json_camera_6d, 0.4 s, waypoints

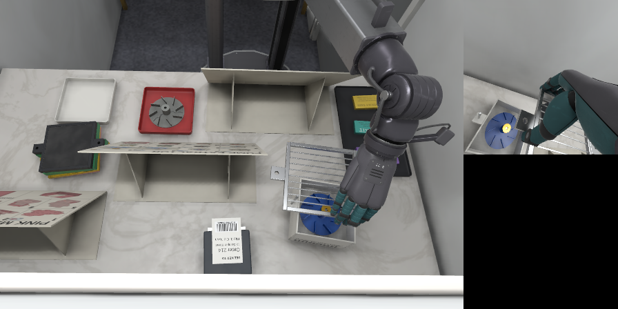R 251 88 624, 1 36 93, -31 89 -34, 85, tips 15 -2 123, 22 96 121, 4 98 123, -12 103 119, -28 94 102. Base. Camera 902, 3 -40 -92
{"arm": {"position": [0.251, 0.088, 0.624], "rotation": [0.950, 0.289, -0.120, -0.313, 0.886, -0.341], "gripper": 0.085, "thumb": [0.015, -0.002, 0.123], "index": [0.022, 0.096, 0.121], "middle": [0.004, 0.098, 0.123], "ring": [-0.012, 0.103, 0.119], "little": [-0.028, 0.094, 0.102]}, "base": [0.000, 0.000, 0.000]}

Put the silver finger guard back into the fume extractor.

{"arm": {"position": [0.315, 0.145, 0.708], "rotation": [0.948, 0.303, -0.092, -0.316, 0.883, -0.346], "gripper": 0.069, "thumb": [0.017, 0.063, 0.105], "index": [0.021, 0.060, 0.121], "middle": [0.005, 0.078, 0.122], "ring": [-0.012, 0.091, 0.122], "little": [-0.028, 0.094, 0.102]}, "base": [0.000, 0.000, 0.000]}
